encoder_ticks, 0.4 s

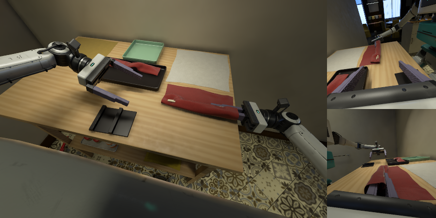R joints 32 41 -43 73 144 -73 93, 470 -100 20, -1 100 0, 97 1 -25, 19. L joints 68 72 -81 92 -28 67 -93, 442 216 80, 1 -91 -41, -100 -1 0, 128. Torso joints 314. Base. Head 14 54. Camera 140 18 423, 57 14 -81, 25 -97 0
2410,2512,1556,2877,3692,1216,3110,19,2825,2871,1125,3089,1725,2811,989,128,314,0,0,2048,2212,2666

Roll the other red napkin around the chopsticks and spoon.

2409,2507,1557,2867,3692,1216,3108,27,2825,2870,1125,3089,1725,2812,990,128,314,0,0,2048,2211,2666
